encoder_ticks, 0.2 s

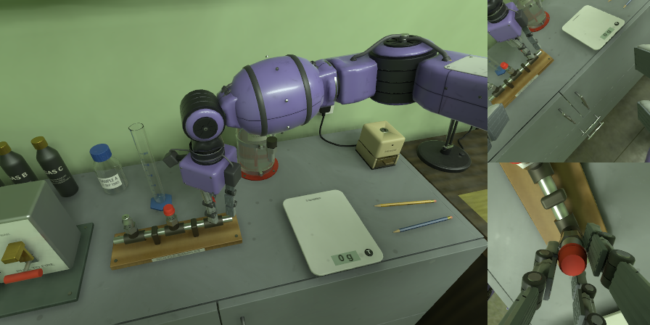R joints 84 55 -69 83 82 -83 -141, 623 -171 954, 0 -1 -100, 13 -99 1, 21. L joints -50 108 71 135 -44 36 -52, 384 120 1203, 22 -75 -63, -98 -18 -13, 128. Torso joints 503. Camera 334 137 1456, 42 -62 -66, -84 -54 -3
3004,2672,1268,2997,2986,1105,446,21,1479,3273,2856,3584,1545,2457,1457,128,503

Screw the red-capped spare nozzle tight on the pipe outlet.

2998,2665,1281,2994,2980,1097,640,0,1479,3273,2856,3585,1545,2457,1457,128,503
